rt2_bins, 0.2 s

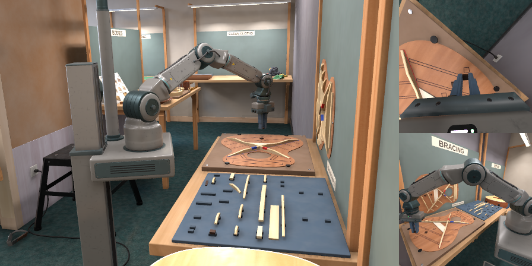R 627 329 72, -1 0 -100, 90 44 -1, 13. Base. Camera 134 -1399 482, 10 97 -24, 99 -11 -3

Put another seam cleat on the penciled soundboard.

0 129 130 126 128 129 129 234 128 128 128
